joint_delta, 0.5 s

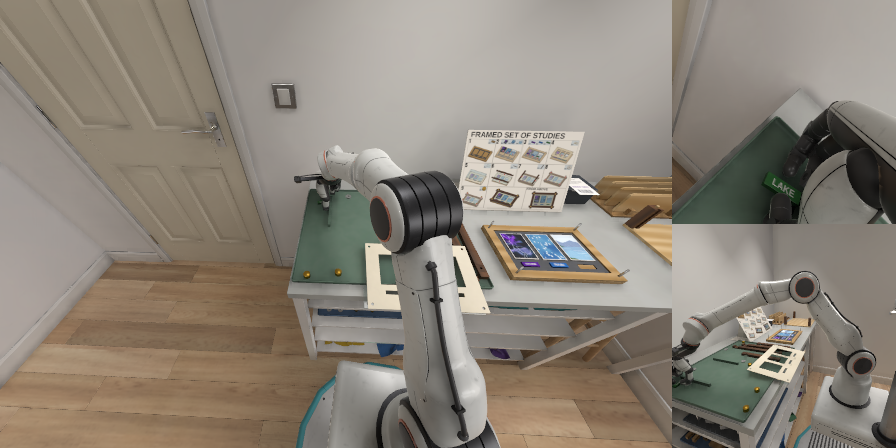R joints -25 33 82 -18 33 5, 735 325 4, -1 -1 -100, 95 31 -1, 10, tips 24 44 154, 25 90 156, 9 62 105, -14 57 94, -30 55 84. Torso joints 340. Base. Camera 22 169 609, 70 10 -71, 15 -99 0

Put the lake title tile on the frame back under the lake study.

R500497501499502499494t500504501i500495500m500500500r500500500l500500500
